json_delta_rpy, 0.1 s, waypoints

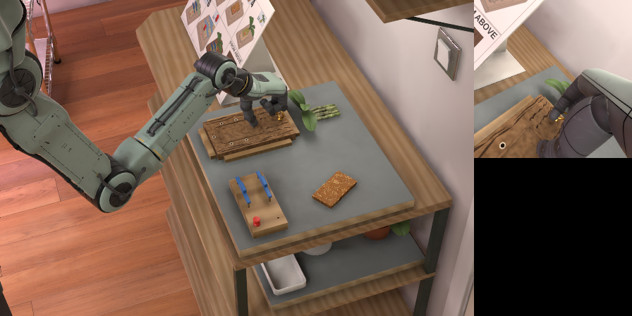R 693 77 74, 7 0 -100, 100 -4 7, 23, tips 19 25 149, 20 81 149, 8 52 89, -14 48 79. Base. Camera -204 -1039 1372, 41 57 -71, 79 -62 -4

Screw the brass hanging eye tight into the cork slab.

{"arm": {"position": {"x": 11.7, "y": -4.9, "z": -0.1}, "rotation": {"roll": 0.1, "pitch": 0.0, "yaw": 0.0}, "grip": 0.21, "thumb": {"thumb_x": 0.1, "thumb_y": 0.0, "thumb_z": 0.0}, "index": {"index_x": -1.0, "index_y": 6.0, "index_z": 1.0}, "middle": {"middle_x": -0.1, "middle_y": -0.3, "middle_z": -0.4}, "ring": {"ring_x": 0.0, "ring_y": 0.0, "ring_z": 0.1}}}
